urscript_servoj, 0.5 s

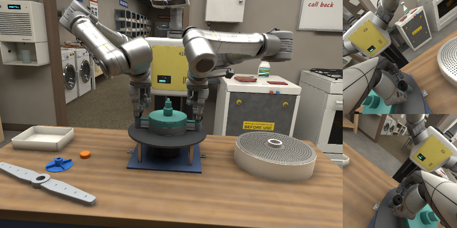R joints 107 41 -112 75 -34 96 38, 551 -100 978, -1 0 -100, -100 -2 1, 38, tips 14 24 134, 26 77 135, 7 78 135, -11 44 71. L joints 92 45 -74 92 135 -104 -107, 551 108 977, -1 -1 -100, 100 3 -1, 38, tips 14 -24 134, 26 -78 136, 6 -78 135, -11 -44 71. Torso joints 632. Base. Camera 1382 56 1245, -95 -5 -31, -6 100 4
servoj([1.8595, 0.7092, -1.9580, 1.3063, -0.6016, 1.6813, 0.6691]) # right
rq_move(163) # right
set_thumb([0.014, 0.024, 0.134]) # right
set_index([0.026, 0.077, 0.135]) # right
set_middle([0.007, 0.078, 0.135]) # right
set_ring([-0.011, 0.044, 0.071]) # right
servoj([1.6101, 0.7767, -1.2857, 1.6028, 2.3610, -1.8141, -1.8744]) # left
rq_move(162) # left
set_thumb([0.014, -0.024, 0.134]) # left
set_index([0.026, -0.078, 0.136]) # left
set_middle([0.006, -0.078, 0.135]) # left
set_ring([-0.011, -0.044, 0.071]) # left
set_torso([0.632])
set_base([0.000, 0.000, 0.0000])

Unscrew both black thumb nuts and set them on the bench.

servoj([1.8617, 0.7387, -1.9775, 1.3255, -0.5472, 1.6261, 0.7399]) # right
rq_move(162) # right
servoj([1.6316, 0.7518, -1.3069, 1.5981, 2.3435, -1.8672, -1.9612]) # left
rq_move(161) # left
set_thumb([0.014, -0.023, 0.134]) # left
set_ring([-0.010, -0.044, 0.071]) # left
set_torso([0.630])
set_base([0.000, 0.000, -0.0001])
